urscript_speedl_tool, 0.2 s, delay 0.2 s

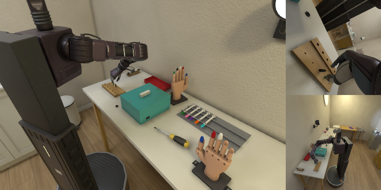R -228 576 1056, -25 91 32, -79 0 -62, 13, tips 12 21 104, 13 57 106, 6 36 62, -8 34 55, -17 33 50. Base. Camera 644, -2 56 83, 100 4 0

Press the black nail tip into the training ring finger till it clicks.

speedl(in_tool([0.021, 0.001, 0.045, -0.01, 0.02, -0.02]), a=5)
rq_move(243)
set_thumb([0.000, 0.005, 0.000])
set_index([0.002, -0.015, 0.001])
set_middle([0.000, 0.000, 0.000])
set_ring([0.000, 0.000, 0.000])
set_little([0.000, 0.000, 0.000])
set_base([0.000, 0.000, 0.00])
